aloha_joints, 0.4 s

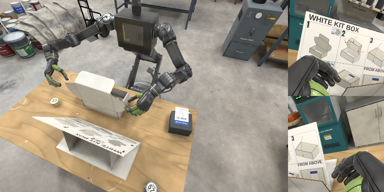R joints 59 49 -40 87 82 -52 52, 624 -207 201, 14 81 -57, 99 -17 0, 34, tips 15 22 124, 21 72 125, 4 71 125, -12 71 121, -28 74 109. L joints 52 42 -25 86 74 -60 48, 630 212 197, 15 -80 -58, -98 -18 -1, 34, tips 15 -23 124, 21 -71 125, 4 -72 125, -13 -72 121, -28 -74 109. Torso joints 336. Base. Camera 974 425 767, -58 -22 -78, -37 93 1
[0.910, 0.725, -0.438, 1.501, 1.286, -1.049, 0.845, 0.35, 0.015, -0.023, 0.124, 0.021, -0.071, 0.125, 0.004, -0.072, 0.125, -0.013, -0.072, 0.121, -0.028, -0.074, 0.109, 1.027, 0.856, -0.692, 1.521, 1.432, -0.904, 0.902, 0.36, 0.015, 0.022, 0.124, 0.021, 0.072, 0.125, 0.004, 0.071, 0.125, -0.012, 0.071, 0.121, -0.028, 0.074, 0.109, 0.336, 0.000, 0.000, 0.000]

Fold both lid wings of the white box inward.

[0.910, 0.725, -0.437, 1.501, 1.287, -1.050, 0.845, 0.35, 0.015, -0.023, 0.124, 0.021, -0.071, 0.125, 0.004, -0.072, 0.125, -0.013, -0.072, 0.121, -0.028, -0.074, 0.109, 1.038, 0.842, -0.711, 1.518, 1.407, -0.895, 0.930, 0.35, 0.015, 0.023, 0.124, 0.021, 0.071, 0.125, 0.004, 0.071, 0.125, -0.012, 0.071, 0.121, -0.028, 0.074, 0.109, 0.336, 0.000, 0.000, 0.000]
